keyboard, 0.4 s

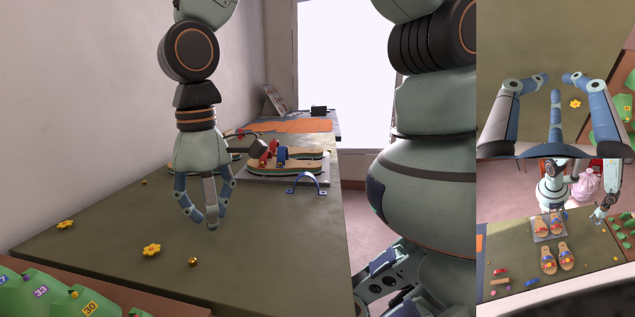R -65 206 360, 0 100 1, -70 1 -71, 25, tips 0 -21 147, 18 10 147, -17 11 147. Base. Camera 254, -2 29 96, 100 8 0

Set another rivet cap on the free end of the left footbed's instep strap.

> a25 f14 s48 e18 x1
